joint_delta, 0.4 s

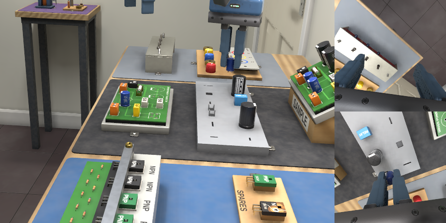R joints -1 31 61 0 -92 -45, 618 -202 72, 0 0 -100, -73 69 0, 15. L joints -11 23 84 0 -107 11, 562 119 129, 0 0 -100, 0 100 0, 94. Torso joints 802. Base. Camera 120 -878 298, 44 82 -38, 89 -46 4

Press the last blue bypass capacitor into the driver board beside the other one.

R499388689500420969485 L500500499500500500500 B500500500
